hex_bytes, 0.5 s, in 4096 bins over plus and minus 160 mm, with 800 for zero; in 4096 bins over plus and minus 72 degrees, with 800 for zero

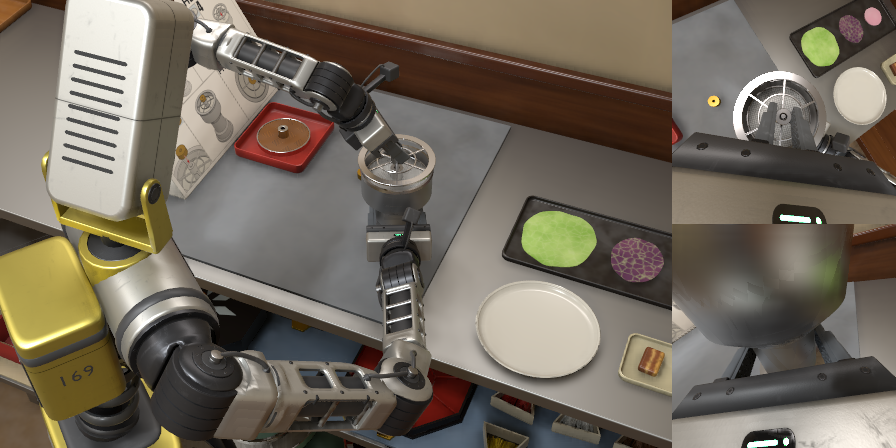R 69 1168 1192, 0 17 98, 100 0 0, 74. L 70 1021 1191, 53 82 20, 36 0 -93, 20. Base. Camera 1250, -2 71 71, 100 3 0

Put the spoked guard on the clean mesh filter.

80080080080080080069F7A3803880800800800FFF800800800
